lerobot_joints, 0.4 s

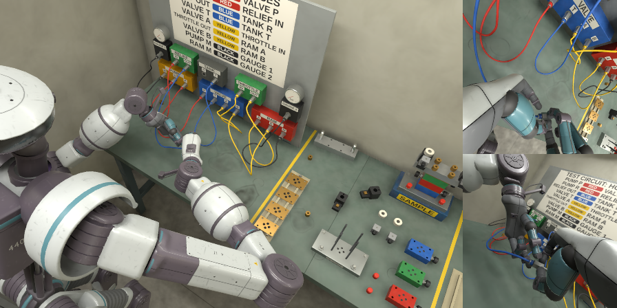R joints 62 57 -77 133 -11 -46 73, 580 -53 924, 46 26 -85, 73 42 53, 2, tips 24 41 132, 27 72 135, 9 56 79. L joints 36 20 -21 119 55 -93 107, 570 -19 931, -17 -93 -32, -44 -22 87, 16, tips 21 -33 153, 23 -83 154, 9 -55 93. Torso joints 500. Base. Camera -65 -650 2067, 50 32 -80, 56 -83 2
{"right_j1.pos": 62.4, "right_j2.pos": 56.8, "right_j3.pos": -76.7, "right_j4.pos": 132.5, "right_j5.pos": -11.0, "right_j6.pos": -46.2, "right_j7.pos": 73.3, "right_grip.pos": 2, "right_thumb_x.pos": 24.3, "right_thumb_y.pos": 41.4, "right_thumb_z.pos": 132.4, "right_index_x.pos": 27.0, "right_index_y.pos": 71.6, "right_index_z.pos": 135.2, "right_middle_x.pos": 9.2, "right_middle_y.pos": 55.7, "right_middle_z.pos": 79.0, "left_j1.pos": 35.8, "left_j2.pos": 20.0, "left_j3.pos": -20.7, "left_j4.pos": 118.6, "left_j5.pos": 55.1, "left_j6.pos": -93.5, "left_j7.pos": 107.2, "left_grip.pos": 13, "left_thumb_x.pos": 21.2, "left_thumb_y.pos": -32.6, "left_thumb_z.pos": 153.1, "left_index_x.pos": 23.1, "left_index_y.pos": -83.0, "left_index_z.pos": 154.4, "left_middle_x.pos": 8.6, "left_middle_y.pos": -54.6, "left_middle_z.pos": 92.6, "t1.pos": 499.7, "forward.pos": 0.0, "left.pos": 0.0, "turn_left.pos": 0.0}

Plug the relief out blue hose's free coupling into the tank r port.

{"right_j1.pos": 62.4, "right_j2.pos": 56.7, "right_j3.pos": -76.7, "right_j4.pos": 132.6, "right_j5.pos": -11.0, "right_j6.pos": -46.3, "right_j7.pos": 73.3, "right_grip.pos": 0, "right_thumb_x.pos": 25.0, "right_thumb_y.pos": 49.2, "right_thumb_z.pos": 128.9, "right_index_x.pos": 28.7, "right_index_y.pos": 61.8, "right_index_z.pos": 130.0, "right_middle_x.pos": 9.1, "right_middle_y.pos": 55.8, "right_middle_z.pos": 79.0, "left_j1.pos": 35.1, "left_j2.pos": 19.0, "left_j3.pos": -21.6, "left_j4.pos": 118.2, "left_j5.pos": 54.3, "left_j6.pos": -91.9, "left_j7.pos": 106.5, "left_grip.pos": 14, "left_thumb_x.pos": 21.0, "left_thumb_y.pos": -32.6, "left_thumb_z.pos": 153.1, "left_index_x.pos": 23.0, "left_index_y.pos": -83.3, "left_index_z.pos": 154.4, "left_middle_x.pos": 8.5, "left_middle_y.pos": -54.6, "left_middle_z.pos": 91.8, "t1.pos": 499.8, "forward.pos": 0.1, "left.pos": 0.0, "turn_left.pos": 0.0}
